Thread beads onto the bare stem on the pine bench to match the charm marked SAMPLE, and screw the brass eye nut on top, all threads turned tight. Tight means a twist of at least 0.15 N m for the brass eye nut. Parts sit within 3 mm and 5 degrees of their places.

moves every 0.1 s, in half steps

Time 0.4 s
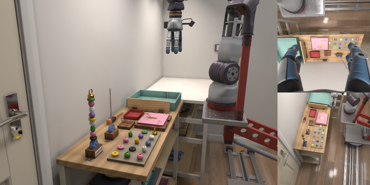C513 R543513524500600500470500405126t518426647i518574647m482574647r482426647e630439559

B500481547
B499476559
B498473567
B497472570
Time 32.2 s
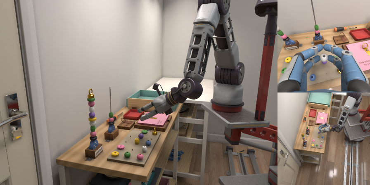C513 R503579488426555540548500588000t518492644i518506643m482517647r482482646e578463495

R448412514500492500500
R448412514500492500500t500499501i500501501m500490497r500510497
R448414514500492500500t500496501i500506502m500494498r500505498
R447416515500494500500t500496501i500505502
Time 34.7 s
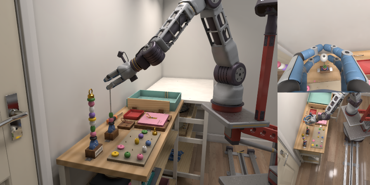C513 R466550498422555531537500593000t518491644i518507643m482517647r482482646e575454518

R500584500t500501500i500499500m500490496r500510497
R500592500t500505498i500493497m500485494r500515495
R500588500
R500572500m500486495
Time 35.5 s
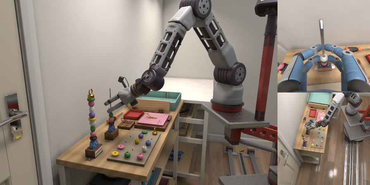C513 R466576499422555531537500593006t518489645i518510645m482518647r482482646e562466509

Rt500486501i500515502m500508500r500493500
Rt500489501i500512501m500508500r500492500
Rt500494500r500494500
hold
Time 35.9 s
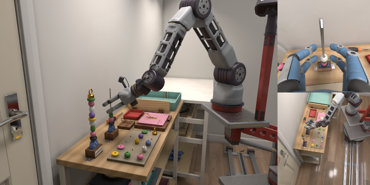C513 R466576499422554531537500593033t518475647i518524647m482525647r482475646e562466509

R501500499
R510500496
R523500490
R541500483r500501500
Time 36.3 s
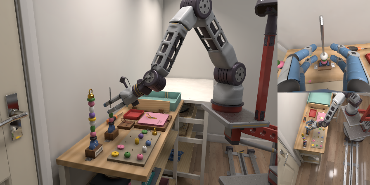C513 R467576498422554531537500593036t518474646i518526647m482526647r482473647e563465508

R551502476r500501500
R545508460499504499500r500500501
R532518442499510499500r500499500
R514528426501514499500
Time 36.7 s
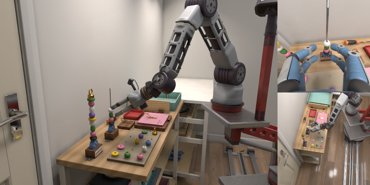C513 R477578489423554533540501592036t518474646i518526647m482527647r482474647e567466502

R502532418501516499500
R495536413500516500500
R494534412500516500500
R494536412500518500500
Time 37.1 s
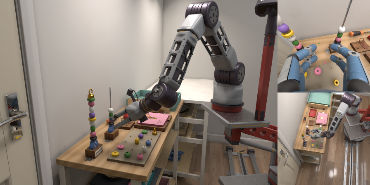C513 R477585471428554543550500586036t518474646i518526647m482527647r482473647e564478488

R494534415500518500500
R495534419500516500500r500501500
R494530427497512500500
R495522446499508501500
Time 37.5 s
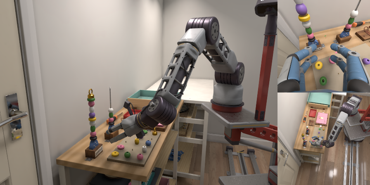C513 R476592454433555551561500580036t518474646i518526647m482527647r482473647e562494476

R496512469500506500500
R499506484
hold
hold
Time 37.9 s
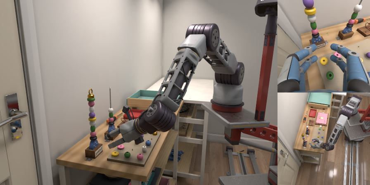C513 R476594450435555553563500578036t518474646i518526647m482527647r482474647e562499473

hold
hold
R497508500
R496518501
R497530503
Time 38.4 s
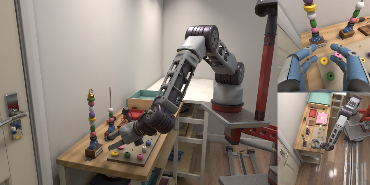C513 R475597450435555553563500578036t518474646i518526647m482527647r482474647e561500472

R497536503
R496538501
R499532501
R500526500
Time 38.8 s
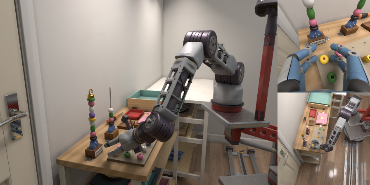C513 R475604450435555553563500578036t518474646i518526647m482527647r482474647e560505471

R500522500
R500512500
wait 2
R500502500t500503500i500496500m500497500r500503500
R500500500t500507500i500493500m500494500r500507500
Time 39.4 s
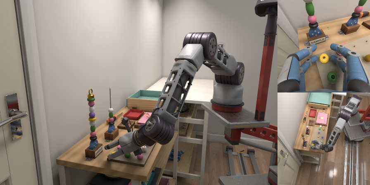C513 R475605450435555553563500578033t518476646i518524647m482526647r482475647e559506471

R500500500501500501500t500510500i500490500m500490500r500510500
Rt500511500i500489500m500488500r500512500
Rt500505500i500495500m500493500r500502500
Ri500498500m500497499r500502499
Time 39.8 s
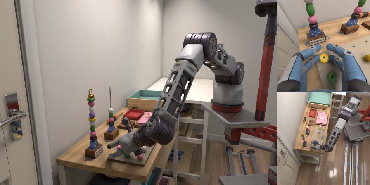C513 R475605450434554553563500578013t518486647i518515647m482521648r482480648e559507470

R500502500499500499500t500501499i500496498m500492497r500508497
R500500500t500505498i500492497m500488496r500512496
R500488500i500493497r500512496
R501470501
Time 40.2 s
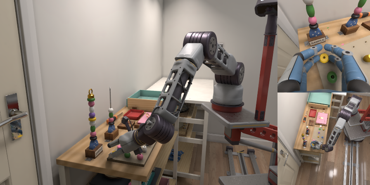C513 R475604450435554553563500578002t518490645i518508644m482521647r482481647e559506471

R501450510m500489496
R502436523500496500500
R502424538500492500500
R504416553500490500500
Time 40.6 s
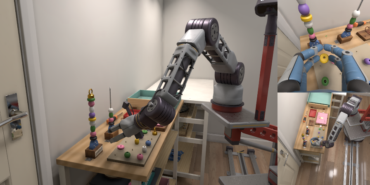C513 R475589456433555550559500581001t518491645i518507644m482521647r482481647e562493476

R505416563500488500500
R505416563500488500500
R505416563500488500500
R505416563500488500500
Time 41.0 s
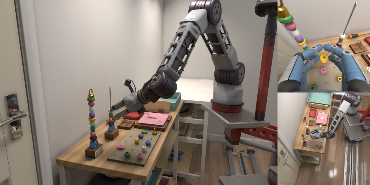C513 R476571470428555543551500586001t518491645i518507644m482521647r482481647e568474490

R505418563500488500500
R502418562500490500500
R498418564500490500500
R493418565500488500500
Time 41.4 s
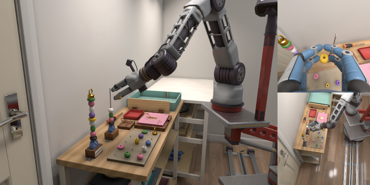C513 R476553483425555536544500590001t518491645i518507644m482521647r482481647e576459505

R483422566500490500500
R472426562500490500500
R457438557501492499500
R447450552501494501500
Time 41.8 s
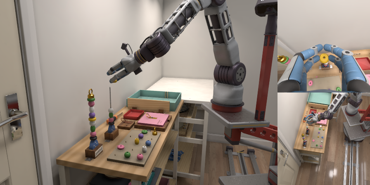C513 R469539496422555531537500593001t518491645i518507644m482521647r482481647e582451519

R453472537
R468486521
R483494507500500500500
hold
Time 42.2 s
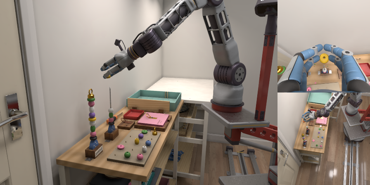C513 R463536500422555531536500593001t518491645i518507644m482521647r482481647e580451522

hold
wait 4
R500502500
R503512497
R507522496
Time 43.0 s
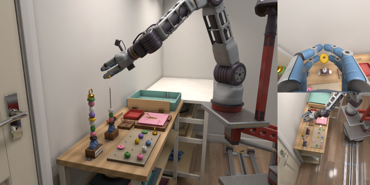C513 R463537500422554530537500593001t518491645i518507644m482521647r482481647e580451521

R510534494
R512542492
R509540495
R504536499
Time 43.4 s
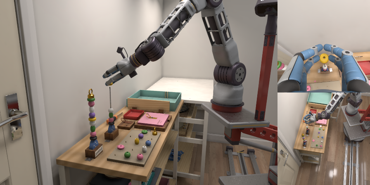C513 R465544498422554530536500593001t518491645i518507644m482521647r482481647e577453519

R500542500
R500550500
R500568500
R500582500
